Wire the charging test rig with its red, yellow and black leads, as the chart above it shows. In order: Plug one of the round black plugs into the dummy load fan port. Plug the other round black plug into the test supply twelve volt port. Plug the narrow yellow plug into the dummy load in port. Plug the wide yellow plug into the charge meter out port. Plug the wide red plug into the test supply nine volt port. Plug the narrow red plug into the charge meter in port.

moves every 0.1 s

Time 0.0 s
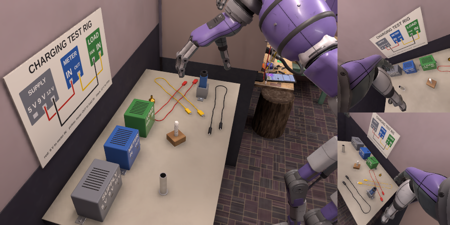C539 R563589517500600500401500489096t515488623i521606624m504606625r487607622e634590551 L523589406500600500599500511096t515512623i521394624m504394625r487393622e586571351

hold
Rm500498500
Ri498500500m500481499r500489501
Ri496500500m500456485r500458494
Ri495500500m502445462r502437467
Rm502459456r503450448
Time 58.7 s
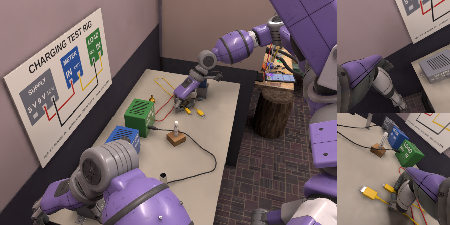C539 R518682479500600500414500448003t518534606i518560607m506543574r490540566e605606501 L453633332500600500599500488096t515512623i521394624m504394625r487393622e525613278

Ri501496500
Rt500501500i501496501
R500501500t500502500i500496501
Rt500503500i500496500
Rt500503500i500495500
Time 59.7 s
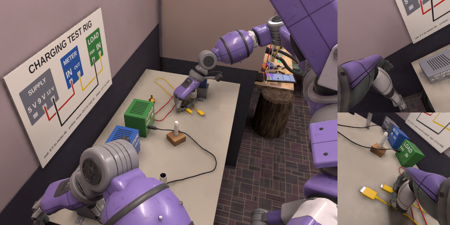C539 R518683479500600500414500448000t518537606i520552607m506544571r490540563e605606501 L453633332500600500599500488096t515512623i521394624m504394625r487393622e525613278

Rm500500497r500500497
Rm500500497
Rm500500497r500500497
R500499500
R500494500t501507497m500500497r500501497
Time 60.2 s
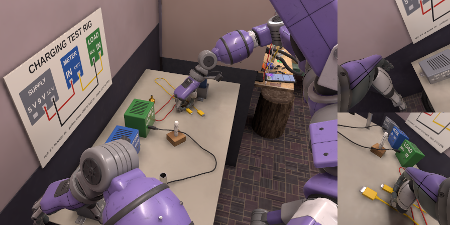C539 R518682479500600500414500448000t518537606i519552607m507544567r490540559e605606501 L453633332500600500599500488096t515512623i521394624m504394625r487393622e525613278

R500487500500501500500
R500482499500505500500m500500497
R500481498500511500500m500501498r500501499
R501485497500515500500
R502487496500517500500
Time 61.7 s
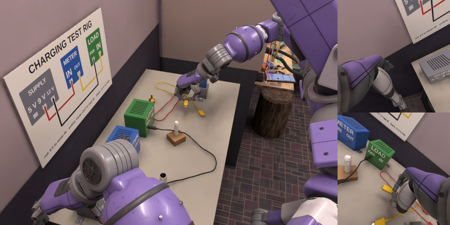C539 R518665472501600500404501528000t517537606i519552608m507545563r490542556e606602502 L453633332500600500599500488096t515512623i521394624m504394625r487393622e525613278

R497497492500518500500
R497497492500519500500
R497498491500519500500
R496498491501518500500
R495499491501518499500
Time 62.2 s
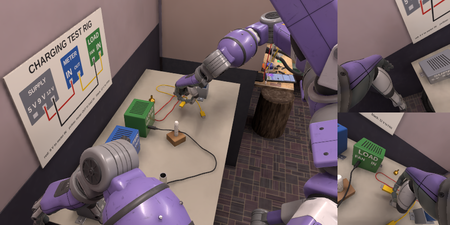C539 R516664467500600500419500559000t517537606i519552608m507545563r490542556e594604500 L453633332500600500599500488096t515512623i521394624m504394625r487393622e525613278

R494499491500518500500
R494499491500518500500e470499492
R494500491500518499500
R493500491500518500500
R493502491500519500500
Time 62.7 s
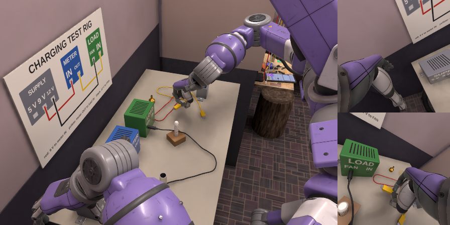C539 R513664462500600499444500583000t517537606i519552608m507545563r490542556e579605496 L453633332500600500599500488096t515512623i521394624m504394625r487393622e525613278

R493502491501519500500
R493502491501518499500
R492503491500518499500
R491504491500518500500e475500485
R490505491500518500500e474495483
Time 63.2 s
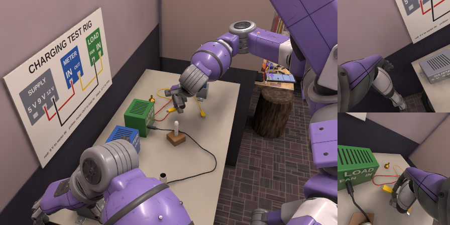C539 R509665457500600500476500597000t517537606i519552608m507545563r490542556e565607488 L453633332500600500599500488096t515512623i521394624m504394625r487393622e525613278

R490505492500518500500e475494482
R491506492500518500500e478495483
R492507493500518500500e479494483
R492509493500518500500e480494483
R492510494501518500500e482497483
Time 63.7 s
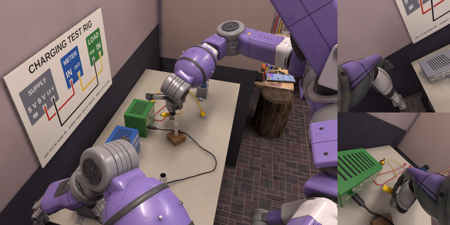C539 R504669453500600500510500599000t517537606i519552608m507545563r490542556e553604479 L453633332500600500599500488096t515512623i521394624m504394625r487393622e525614278

R494511495501517500500e485499484
R494511496500516500500e487498485
R496509498500511500500e490498489
R497506499500507500500e494498493
R499502499e498500497
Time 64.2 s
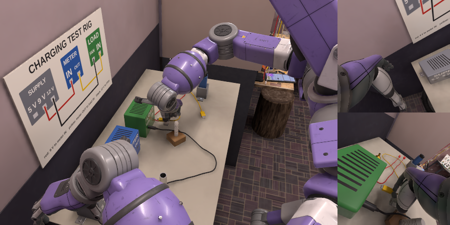C539 R501674451500600500534500594000t517537606i519552608m507545563r490542556e547603472 L453633332500600500599500488096t515512623i521394624m504394625r487393622e525613278

R500500499500501500500e499500499
Re500499500
R500500500
hold
hold
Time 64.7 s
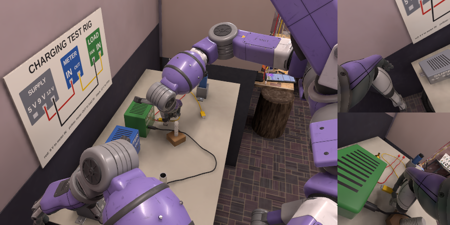C539 R501674451500600500535499594000t517537606i519552608m507545563r490542556e547603471 L453633332500600500599500488096t515512623i521394624m504394625r487393622e525613278

R496501500499503504500
R493501501499506507500
R493501502
R494500502500501502500
R494500501
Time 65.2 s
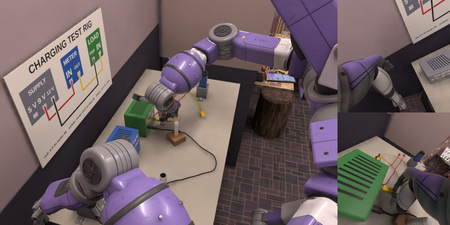C539 R498675452494600499540503592000t517537606i519552608m507545563r490542556e547604471 L453633332500600500599500488096t515512623i521394624m504394625r487393622e525613278

R495500501
R496500501
R495499502
R494499502
R494499502
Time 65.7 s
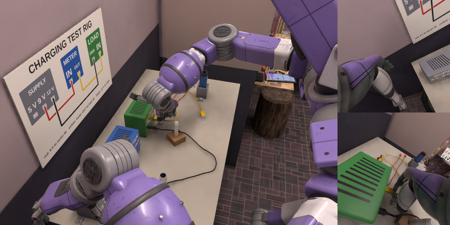C539 R496674452494600499540503592000t516537606i519553608m507545563r490542556e546604470 L453633332500600500599500488096t515512623i521394624m504394625r487393622e525613278

R493500502t502504498i501496498
R491500503m500500502r500500501
hold
Rt503505498i501494497r500500502
hold
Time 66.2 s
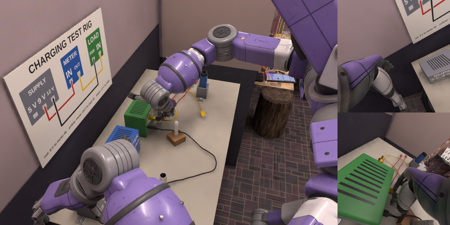C539 R495674453494600499540503592000t515538606i519553608m507545565r490542558e545604470 L453633332500600500599500488096t515512623i521394624m504394625r487393622e525613278

Rt503506497i501493496r499500500
Rm500500499r500500499
R498500500t503503498i501497497m500500501r500500501
R499499500t502496501i499505499m500499505r500499505
R500499500t502493502i499510500m500497507
R501500499t502492502i499510500m500499507r500499506
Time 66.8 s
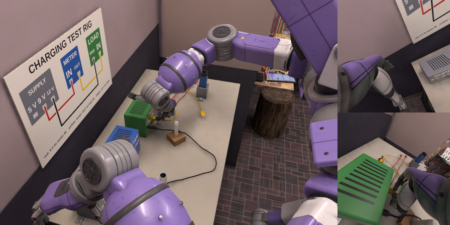C539 R495674453494600500540503592000t516535607i518558607m507543569r490541562e546604470 L453633332500600500599500488096t515512623i521394624m504394625r487393622e525613278

R501500499t502493501m500501505r500499504
Rt501496499i500502500
Rt500500499
hold
R501499500
R502493500
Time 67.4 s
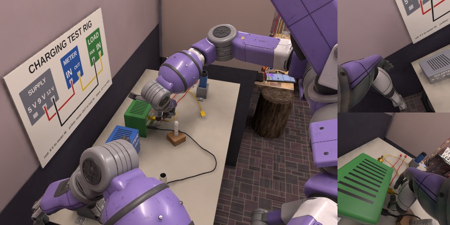C539 R495674452494600499540503592009t518530607i518564608m507544574r490540566e546604470 L453633332500600500599500488096t515512623i521394624m504394625r487393622e525613278

R504487500
R507485501500496500500
R511487502500491499500
R511492504500486499500e511488513
R511497506500482499500
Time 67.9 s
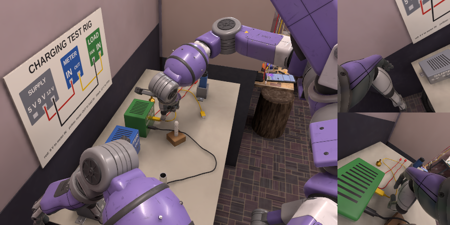C539 R500668453494600499528503596009t518530607i518564608m507544574r490540566e550599475 L453633332500600500599500488096t515512623i521394624m504394625r487393622e525613278

R511500507500482499500
R512501508500481499500
R512500508500481500500
R512500507500482500500
R511501507501482499500
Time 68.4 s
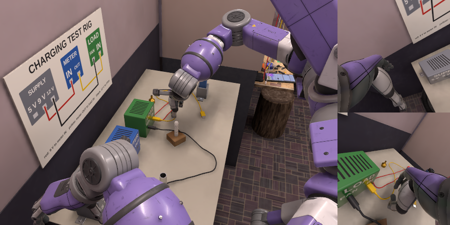C539 R506668457496600497493502600009t518530607i518564608m507544574r490540566e559597484 L453633332500600500599500488096t515512623i521394624m504394625r487393622e525613278

R511502507501481499500e519495514
R512501507500481500500e523494515
R512500507500482500500e525497515
R511500508500482499500e525497514
R512502508500481499500e525498512
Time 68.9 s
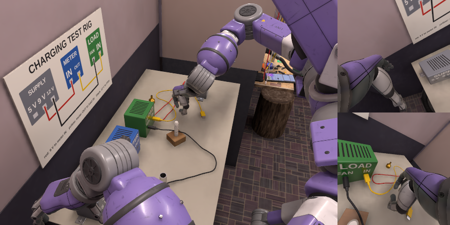C539 R512668461498600497459502591009t518530607i518564608m507544574r490540566e571595492 L453633332500600500599500488096t515512623i521394624m504394625r487393622e525613278

R512501507500481500500
R512500507500481500500
R512501507500482500500
R511501507501482500500
R511501507501482500500
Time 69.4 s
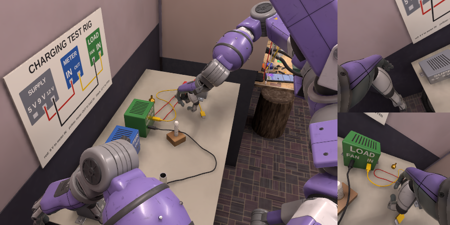C539 R518669465499600498430501571009t518530607i518564608m507544574r490540566e587595499 L453633332500600500599500488096t515512623i521394624m504394625r487393622e525613278

R512501507500481500500
R512501507500481500500
R512501507500481500500
R511501507500482500500
R511501508500482500500
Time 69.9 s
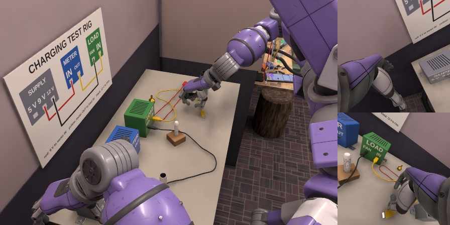C539 R525669469500600499409501542009t518530607i518564608m507544574r490540566e606598502 L453633332500600500599500488096t515512623i521394624m504394625r487393622e525613278

R512501508500482500500
R512501508501481500500
R512500507501481500500
R511500507500482500500
R511501507500482500500
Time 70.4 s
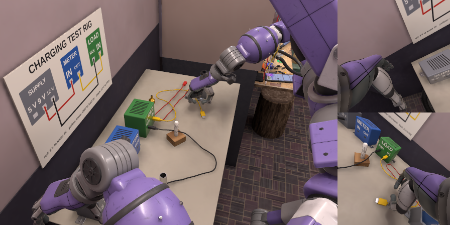C539 R531670473500600500400500509009t518530607i518564608m507544574r490540566e622601500 L453633332500600500599500488096t515512623i521394624m504394625r487393622e525613278

R510501506500483500500
R508501505500488500500
R505500503501493500500
R502500501501496500500
hold
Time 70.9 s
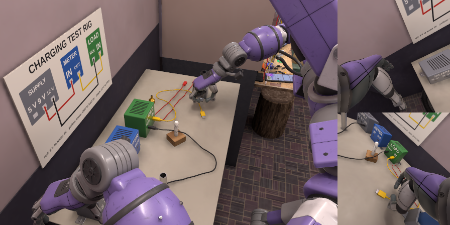C539 R534670475500600501401500489009t518530607i518564608m507544574r490540566e628602499 L453633332500600500599500488096t515512623i521394624m504394625r487393622e525613278

hold
hold
hold
R500507500
R500514500
R499521500499500500500
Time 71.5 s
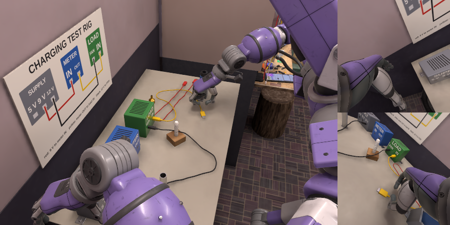C539 R534674475500600500401500489009t518530607i518564608m507544574r490540566e627602499 L453633332500600500599500488096t515512623i521394624m504394625r487393622e525613278

R499525500
R500521500
R500514500
R500508500
R500505500
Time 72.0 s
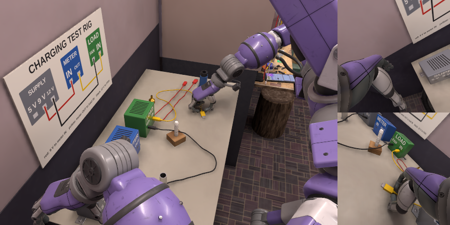C539 R534682475500600500401500489009t518530607i518564608m507544574r490540566e622602500 L453633332500600500599500488096t515512623i521394624m504394625r487393622e525613278

hold
R500501500
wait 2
Rt500505500i500496501
hold
Ri500495501
Ri501495500
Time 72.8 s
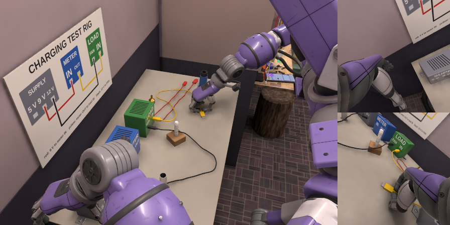C539 R534682475500600500401500489003t518534607i518560608m507544574r490540566e622602500 L453633332500600500599500488096t515512623i521394624m504394625r487393622e525613278

Rt500501500i501495500
Rt500501500i501495500
Rt500502500i500496500
Rt500503500i500496500
Rt500499499i499500500
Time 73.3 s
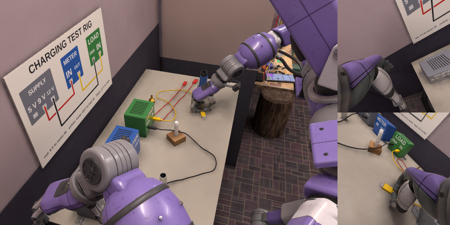C539 R534682475500600500401500489000t518536607i519553608m507544574r490540566e622602500 L453633332500600500599500488096t515512623i521394624m504394625r487393622e525613278

Rt500502498i500497499m500500499r500500499
Rt501505497i501495497m500500497r500500497
Rt501507497i501493497
Rt501506498i501495498m500500497r500500497
R500500500t500503499i500497499m500500497r500500497
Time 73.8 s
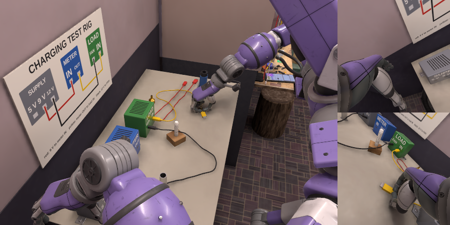C539 R534683475500600500401500489000t518537606i519552607m507544571r490540563e622602500 L453633332500600500599500488096t515512623i521394624m504394625r487393622e525613278

Rm500500497
Rm500500497r500501498
Rt500504498
R500497500t500503499r500501499
R500490500
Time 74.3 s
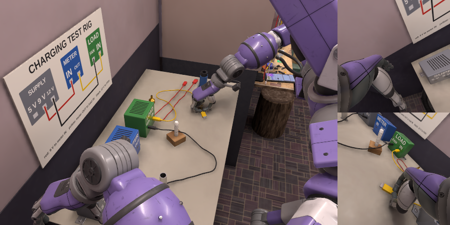C539 R534682475500600500401500489000t517537606i519552607m507544567r490541560e622602500 L453633332500600500599500488096t515512623i521394624m504394625r487393622e525613278

R499484498500503500500
R496480493500508500500
R492479490500513499500
R490481487500516499500t501504498m499500499
R489483486500518500500i501496498r500500499
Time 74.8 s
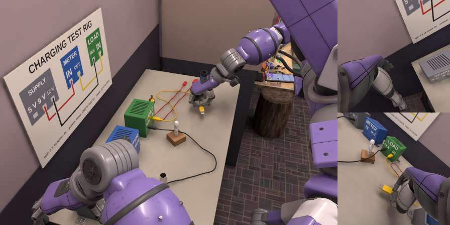C539 R531672471501600499400501506000t517537606i519552607m507544567r490542559e621601501 L453633332500600500599500488096t515512623i521394624m504394625r487393622e525613278

R489484485500518500500m500500499
R490486484500518500500
R490485481500519500500
R491486480500518500500r500500501
R491488480501518500500m500500501
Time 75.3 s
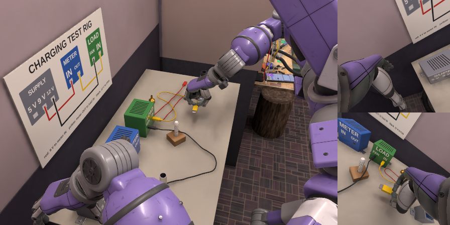C539 R526664462500600499408501539000t518537606i520552608m507544566r490542559e605598502 L453633332500600500599500488096t515512623i521394624m504394625r487393622e525613278

R491488479500519500500
R492489478500518500500
R492490477500518500500
R492491477500518499500e451491484
R492492476500518499500e451489480
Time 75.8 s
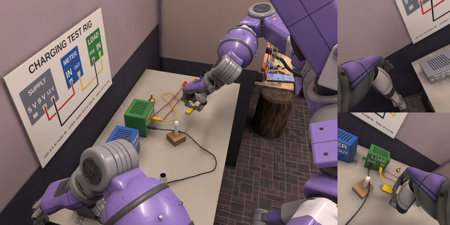C539 R522658450500600499427501569000t518537606i520552608m507544567r490542559e580595496 L453633332500600500599500488096t515512623i521394624m504394625r487393622e525613278

R492493474501518500500e451491476
R492495474501518500500
R492496473500518500500e458496471
R492498473500518499500e461492469
R491500473500518499500e463489465
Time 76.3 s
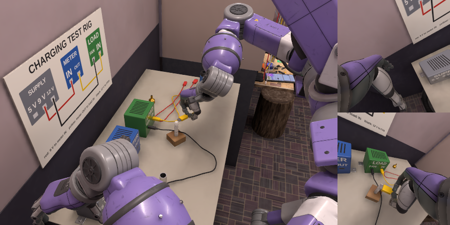C539 R518655436500600500454500589000t518537606i520552608m507544567r490542559e556591481 L453633332499600500599501488096t515512623i521394624m504394625r487393622e525613278

R490503472500519500500e466490464
R489504472500518500500e470487462
R489507472500518500500e473487459 Le500498500
R487509473500518500500e476487459 Le500499499
R485512476500518500500e480495462
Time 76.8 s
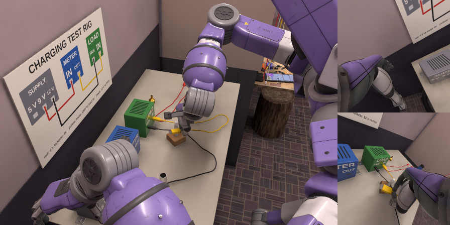C539 R512659421500600500488500599000t518537606i520552608m507544567r490542559e540585459 L453633332500600500599500488096t515512623i521394624m504394625r487393622e525613278

R482512480500518500500
R479516484500518500500
R474519487500518500500
R470520493500517500500
R469521499500516501500
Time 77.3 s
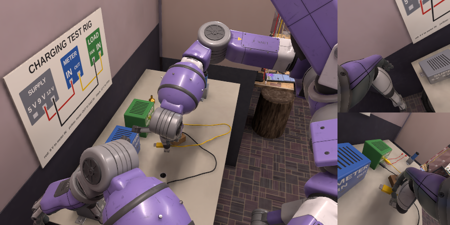C539 R499668412501600500522499598000t518537606i520552608m507544567r490542559e533593443 L453633332500600500599500488096t515512623i521394624m504394625r487393622e525613278

R474519503500513501500
R481515505500508501500
R489509505500504501500
R496503503
hold
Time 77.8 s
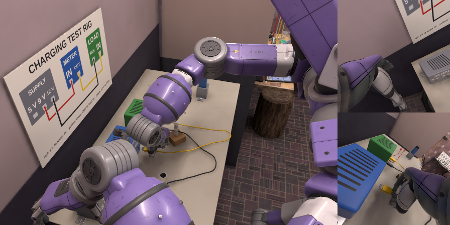C539 R491674414501600500536500593000t518537606i520552608m507544567r490542559e531600437 L453633332500600500599500488096t515512623i521394624m504394625r487393622e525613278

hold
R500500500i500497499m500500499
hold
hold
R497500500502504500500
